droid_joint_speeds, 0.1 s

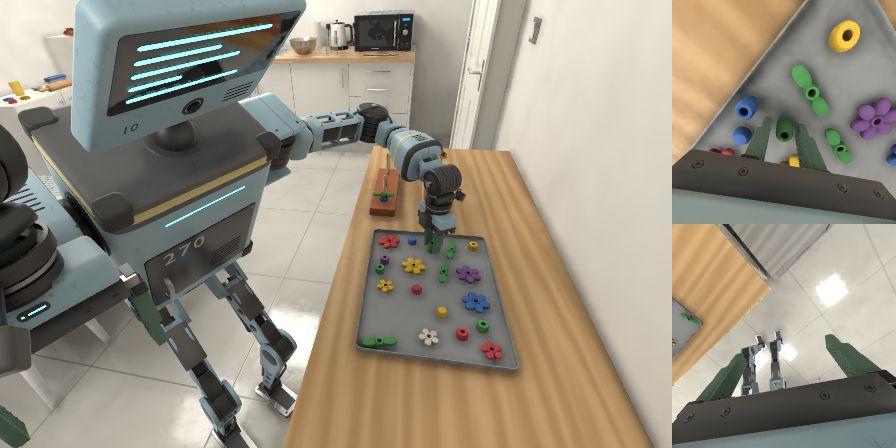R joints 11 139 39 107 137 -86 41, 420 -269 1145, 0 0 -100, 0 -100 0, 110. L joints 90 82 -74 106 -97 78 -97, 424 482 809, 0 -1 -100, 86 -51 1, 33. Torso joints 378. Base. Camera 712 -247 1429, -54 61 -58, 77 64 -5

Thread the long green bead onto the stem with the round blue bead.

[0.00, 0.00, 0.00, 0.00, 0.00, 0.00, 0.00, 0.00, 0.00, 0.00, 0.00, 0.00, 0.00, 0.00, 0.00, 0.84, 0.000, 0.000, 0.000, 0.00]
